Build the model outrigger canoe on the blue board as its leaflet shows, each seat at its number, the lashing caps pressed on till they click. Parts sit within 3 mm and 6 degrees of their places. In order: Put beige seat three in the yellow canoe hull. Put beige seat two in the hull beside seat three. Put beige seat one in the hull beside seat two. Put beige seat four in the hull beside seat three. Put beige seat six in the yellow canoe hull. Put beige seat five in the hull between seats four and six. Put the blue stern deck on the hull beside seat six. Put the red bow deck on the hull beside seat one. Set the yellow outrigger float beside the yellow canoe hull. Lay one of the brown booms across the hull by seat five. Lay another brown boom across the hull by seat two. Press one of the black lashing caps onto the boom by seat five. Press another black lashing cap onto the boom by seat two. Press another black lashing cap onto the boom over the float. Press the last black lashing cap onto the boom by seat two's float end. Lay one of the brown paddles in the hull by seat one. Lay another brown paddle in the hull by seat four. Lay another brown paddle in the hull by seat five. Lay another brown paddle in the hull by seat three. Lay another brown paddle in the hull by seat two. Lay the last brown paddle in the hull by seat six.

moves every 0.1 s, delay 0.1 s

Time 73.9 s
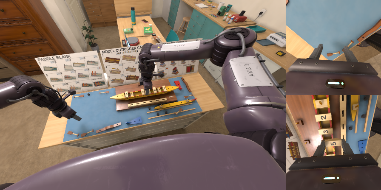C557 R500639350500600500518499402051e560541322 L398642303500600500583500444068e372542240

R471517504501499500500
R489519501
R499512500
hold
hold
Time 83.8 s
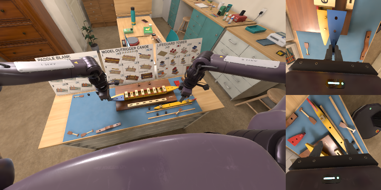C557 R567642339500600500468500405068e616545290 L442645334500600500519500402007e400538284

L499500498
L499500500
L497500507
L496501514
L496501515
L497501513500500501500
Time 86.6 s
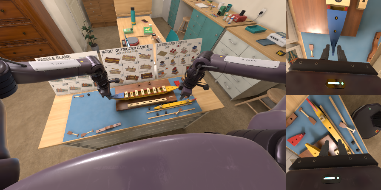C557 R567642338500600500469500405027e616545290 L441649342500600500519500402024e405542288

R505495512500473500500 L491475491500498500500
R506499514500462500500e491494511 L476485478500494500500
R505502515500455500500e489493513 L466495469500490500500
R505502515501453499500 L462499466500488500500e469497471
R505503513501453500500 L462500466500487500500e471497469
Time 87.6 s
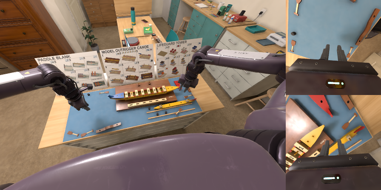C557 R574644354500600500594500466025e611543297 L410640315500600500554500416024e378538259

R510507525501461500500e486506515 L467501471500490501500
R516513537501477500500e476511523 L476504477500494500500
R517518538500489500500e473515525 L486504486499497500500
R511522526e477517520 L494502494499498500500
R506518513
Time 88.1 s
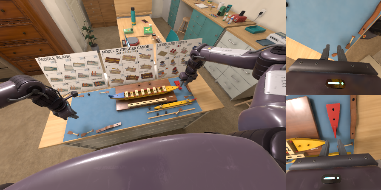C557 R581653372500600499599500515025e600548308 L397642303501600500566500425024e372543240

R503508503
R501500499
hold
hold
R499508498
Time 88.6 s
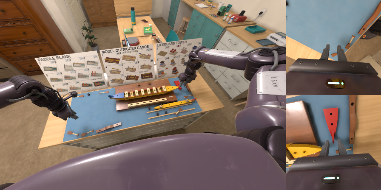C557 R582655373500600500599500515025e598550309 L397642303500600500566500425024e371543240

R499516497
R500519497
R500517499501500500500
R500513499
R500508498
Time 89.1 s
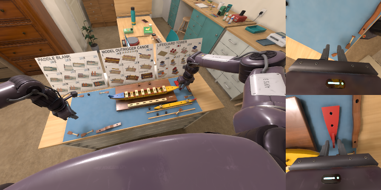C557 R581664373500600500599500515025e596554310 L397642303500600500566500425024e372543240

R500504499
hold
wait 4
R501499498
hold
hold
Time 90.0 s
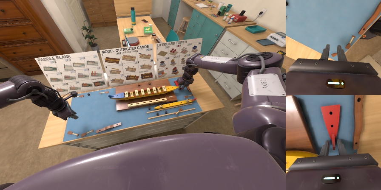C557 R581665373500600500599500515025e596555310 L397642303500600500566500425024e372543240

hold
R500499499500500500475
hold
hold
hold
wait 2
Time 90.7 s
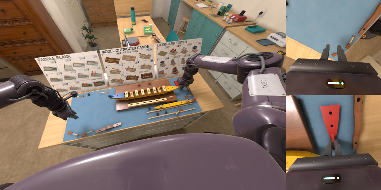C557 R581665373500600500599500515007e596555310 L397642303500600500566500425024e372543240

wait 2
R498484499
R496469499500498500500
R491463501500488500500
R487465501500476500500
R487474501500465500500
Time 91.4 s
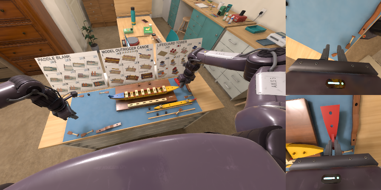C557 R579655373500600500597500522007e598549309 L397642303500600500566500425024e371543240

R491483501500458500500e493493504
R493488501500456500500e494495504
R494489500500456500500e493496504
R493489500500456500500e493494504
R492490500500456500500e493493504
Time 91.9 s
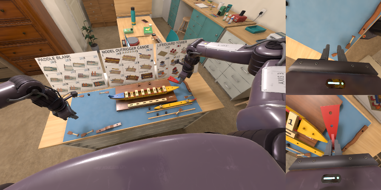C557 R574644374500600500548500588007e597542310 L397642303500600500566500425024e372542240

R490489501500458500500
R491493501500463500500
R494500501501474500500
R497507499500484500500
R500508499500493500500
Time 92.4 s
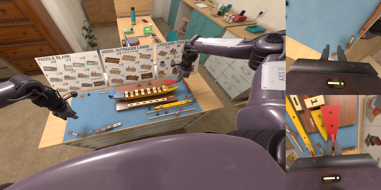C557 R570641375500600500487500599007e594540311 L397642303501600500566500425024e372542240

R500505499
R500502499
hold
hold
R502500490
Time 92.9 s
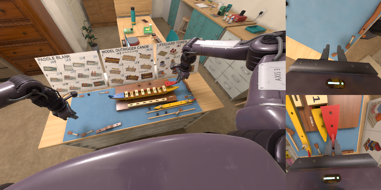C557 R569644375500600500481500598007e593541312 L397642303500600500566500425024e372543240

R505501482
R506501482
R504500485
R502500490500499500500e505504497
R501501495e503508499
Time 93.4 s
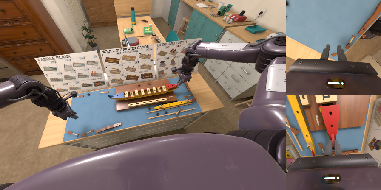C557 R571645368500600500481500598007e600541308 L397642303500600500566500425024e371542240

R501503498
R500503498 L500500499
R500503499
R500504498
R500504498
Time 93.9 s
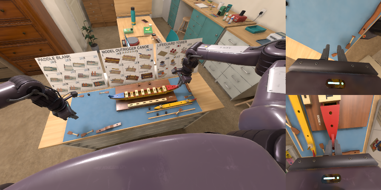C557 R571647368500600500480500598007e601543307 L397642303500600500566500425024e372543240

R500504499
hold
hold
R501500499500500500539
hold
hold
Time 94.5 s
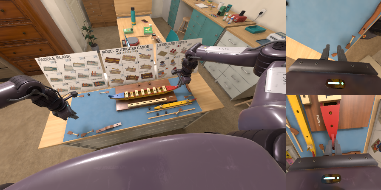C557 R571648368500600500480500598007e600544308 L397642303500600500566500425024e372543240

hold
hold
hold
hold
hold
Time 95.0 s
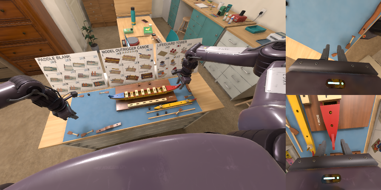C557 R572648367500600500480500598046e600544308 L397642303500600500566500425024e372543240

R500497499
R500485499
R500475496
R502481481
R504494465
R505508457500499500500
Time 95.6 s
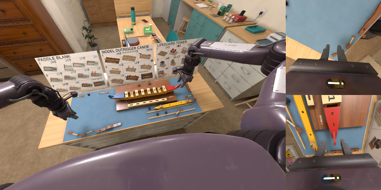C557 R572641364500600500480500598046e604541304 L397642303501600500566499425024e372543240

R505518457
R505524459499499500500
R504526463
R503525474500499500500e509516490
R502521486e504514496
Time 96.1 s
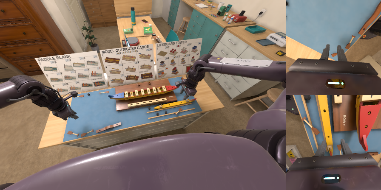C557 R574651343500600500479500598046e615545293 L397642303500600500566500425024e371543241

R501512493e500508501
R500503498
hold
hold
R500507498
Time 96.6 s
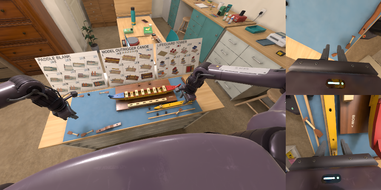C557 R575657339500600500478500598046e617549291 L397642303500600500566500425024e372543240

R500514498
R500516499
R500515499
R500511499
R500507499
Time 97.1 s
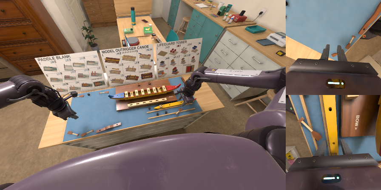C557 R575665339500600500478500598046e615552293 L397642303500600500566500425024e372543240

R500503499
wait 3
R500499499500500500460
R500499499500500500460
R500500499500500500460
hold
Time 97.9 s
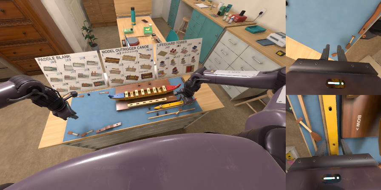C557 R575666339500600500478500598046e615552294 L397642303500600500566500425024e372543240

hold
R500499499500500500463
R500499499
hold
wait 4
R499482500
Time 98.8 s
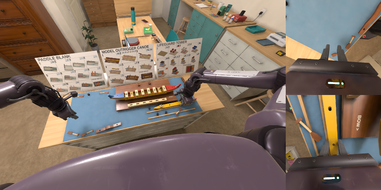C557 R574666339500600500478500598027e614552294 L397642303500600500566500425024e372543240

R496464502
R486452510
R475449518
R463456528
R455467535500501500500e464485538
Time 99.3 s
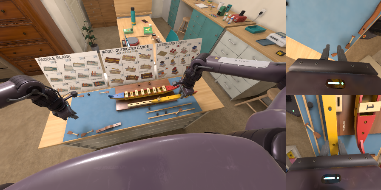C557 R566645345500600500478500598027e614547294 L397642303500600500566500425024e371543241

R450478538e455488541
R448485539e449492539
R448491539
R448495539501501501500
R448501539
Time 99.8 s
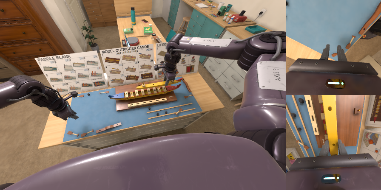C557 R539636367500600500479500598027e590542314 L397642303500600500566500425024e372543240

R450508539
R456520534500500500500
R465530526e425525505
R480529515e448523497
R494523506502500500500
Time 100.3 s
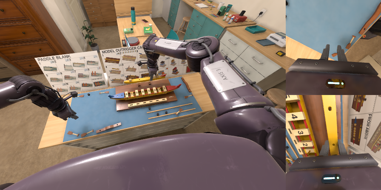C557 R515646384500600499480501598027e552550322 L397642303501600500566499425024e372543240

R503516501
R504507499
R503502498
hold
hold
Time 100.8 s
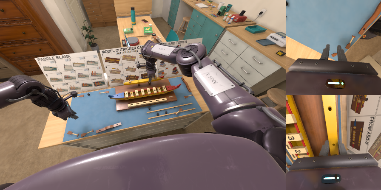C557 R514652386500600500481500598027e546555322 L397642303501600500566500425024e372543240

hold
hold
hold
R503499497
R503499497
R503499497
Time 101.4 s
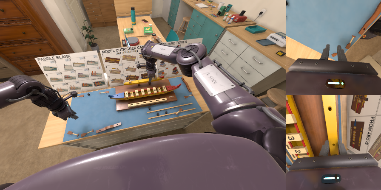C557 R515652386500600500481500598027e546555322 L397642303501600500566499425024e372543240

hold
hold
hold
R502501498
R501503498
R501503498
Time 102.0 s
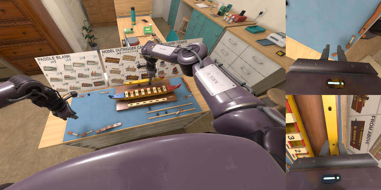C557 R515652386500600500481500598027e546555322 L397642303501600500566500425024e372543240

R502503498
R502503497500500501500
R502504497
R502505497
R501506497
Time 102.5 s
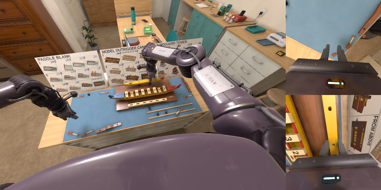C557 R515655386500600500481500598027e546557322 L397642303501600500566500425024e372543240

R501505498
R502504498
hold
hold
hold
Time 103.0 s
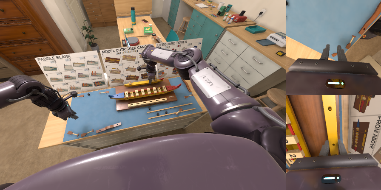C557 R515657386500600500480500598027e545559322 L397642303501600500566500425024e372543240

hold
R502500497500500500517 L501499499500500501512
hold
hold
hold
hold
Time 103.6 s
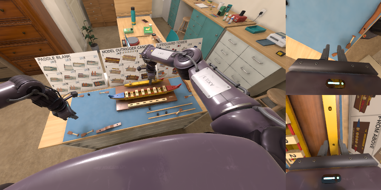C557 R515657386500600500480500598041e545559321 L397642303500600500566500425028e372542240

hold
R502491497500501500500 L506498498500501500500
R504477496500502500500 L516496496500502500500
R512469490500503500500 L528498493500505500500
R522470480500506500500 L537505490500508500500
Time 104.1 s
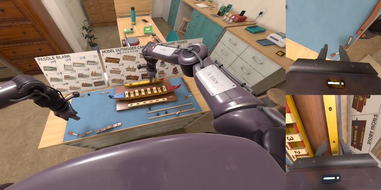C557 R517650384500600500483500599044e553552323 L404642301500600500563500422036e373542241

R530475472500508500500 L543510488500509500500
R535482468500509500500 L545512488500511500500
R537489466499511500500 L545512489501512500500e508508526
R538494466499512500500 L545513489500512500500
R538497466500512501500 L544514488500511499500
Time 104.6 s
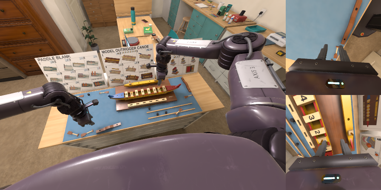C557 R535641368500600500502500600044e583545317 L427649296499600500545500411036e376545255

R538499465499512500500 L543515489500510499500
R538499465499512500500 L536517490500508500500
R538499465500511500500 L523519494500505500500
R538500466500510500500 L511516496
R537500466499509500500 L503508497501501499500
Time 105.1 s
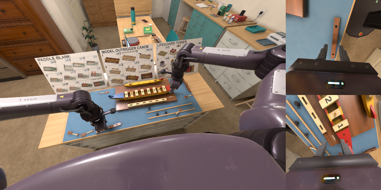C557 R554641351500600501522499598044e603545305 L442657292500600499534500406036e382550267

R533500469499508500500
R525502474500505500500 L499499499500500500500
R517503483500503499500
hold
R501500498
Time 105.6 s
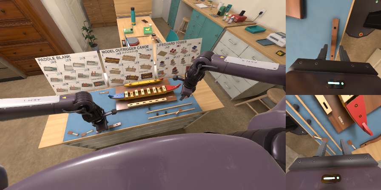C557 R568642339500600500532500595044e617547290 L443658292500600500534500406036e383552269

R499499499
hold
hold
hold
R498499500 L499500498
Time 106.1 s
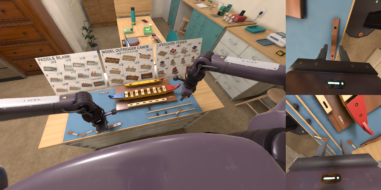C557 R568642338500600500532500595044e617547290 L443658292500600500534500406036e383552268

hold
R498499500
hold
hold
L500500499
L500505498
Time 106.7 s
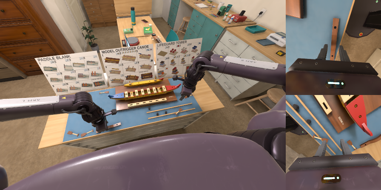C557 R567642339500600500532500595044e617547290 L442659292500600500534500406036e383552268

L500511497
L500513498
L500512499
L499510499
L499506500e503502503
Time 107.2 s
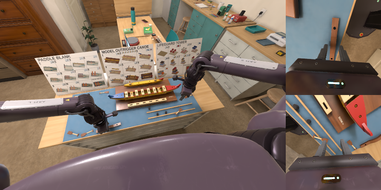C557 R567642339500600500532500595044e617547290 L443664291500600500534500406036e384555269

L500503499e503499504
Re499497502
hold
hold
L499500499500500500464
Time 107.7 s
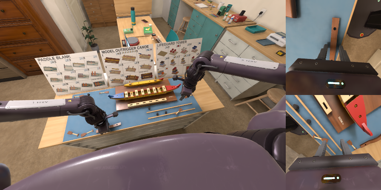C557 R567642339500600500532500595044e617547290 L443666291500600500534500406036e385555270

hold
L500499499
L500499499
hold
hold
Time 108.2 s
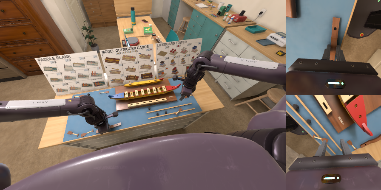C557 R567642339500600500532500595044e617547290 L443666291500600500534500406017e385555270

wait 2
L501485501500498500500
L503469506500494500500
L509462520500486500500
L517463535500479500500
L522469546500473500500
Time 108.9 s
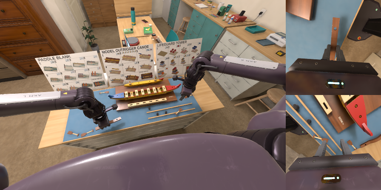C557 R567642339500600500532500595044e617547291 L447651301500600500552500414017e387548273

L525477551500470500500
L526483553500467500500
L526486554500465500500e539494531
L526487554501465500500e545489530
L526487554501465500500e548488527
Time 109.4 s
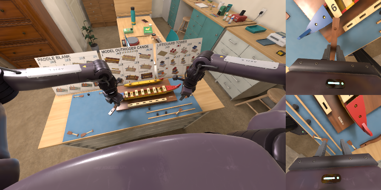C557 R567642339500600500532500595044e617547290 L461641330500600499592500461017e406544289

L525488554501467500500e552493524
L525489554501470500500
L523492552501475500500
L520496545501480500500e561507512
L513504529501487500500e549507506
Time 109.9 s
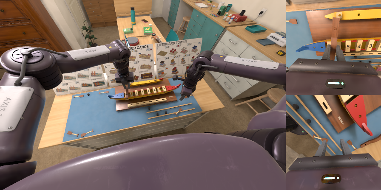C557 R567642338500600500532500595044e616547290 L474637358500600499599500513017e436545299

L507509515501494500500
L501510505501498500500
L497507500
hold
hold
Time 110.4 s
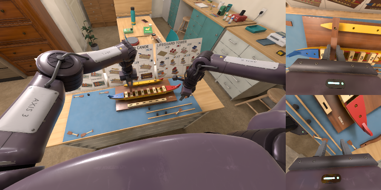C557 R567642338500600500532500595044e616547290 L476641363500600500598500519017e443548300

hold
hold
hold
L499499497
hold
L498499497
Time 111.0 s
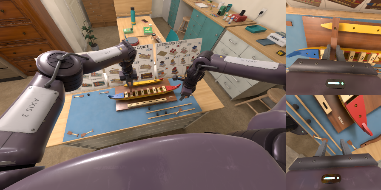C557 R567642338500600500532500595044e616547290 L476641363500600500598500519017e443548300

hold
hold
hold
L500501498
L500503498
L499504498
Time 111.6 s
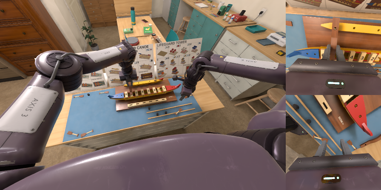C557 R567642338500600500532500595044e616547290 L476642363500600500598500519017e443548300

L498504498
L499504498
L499504498
L499507498
L499510497
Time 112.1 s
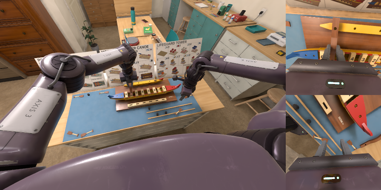C557 R567642338500600500532500595044e616547290 L476644363500600500598500519017e444550300

L499510497
L499508498
L499504498
hold
hold
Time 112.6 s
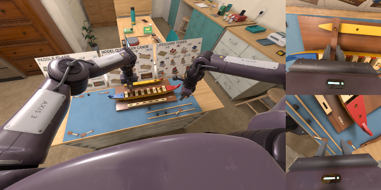C557 R567642338500600500532500595044e616547290 L476649363500600500598500519017e445553300

R499499499500500500492 L499500497500500500517
hold
hold
hold
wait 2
R503498504 L497491497
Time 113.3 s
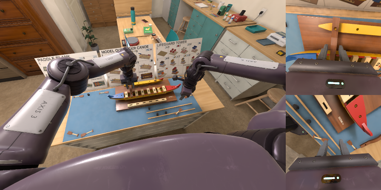C557 R567642338500600500532500595036e616547290 L476649363500600500598500519034e445553300

R510497515 L494477494500499500500
R518500529 L484471487500498500500
R526507542 L469477476500498500500
R530512549500508500500 L459485470500497500500
R530513551500521500500 L457492467499496499500
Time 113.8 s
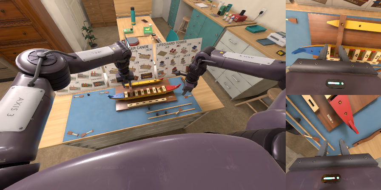C557 R575643351500600500532500595036e613547294 L469639358500600500598500521034e430545299

R529512547501533500500 L457497466499496499500
R527510542501541499500 L457499466500496500500
R524510536501542499500 L459499467500496500500
R520511532501539500500e462514527 L463499470499496500500
R518512528500534500500e453515528 L464500472499496500500e471496479
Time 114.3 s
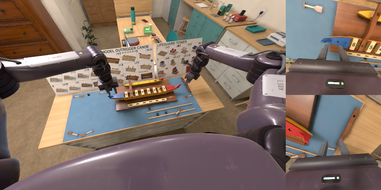C557 R592651378499600499585501553036e596554310 L445637339500600501596499529034e398542283

R514515523501525499500 L462500470499496500500
R508517515501516499500 L458500468500496500500
R503511505501508499500 L456500466500495500500
L457499467500495500500
L458499466500496500500
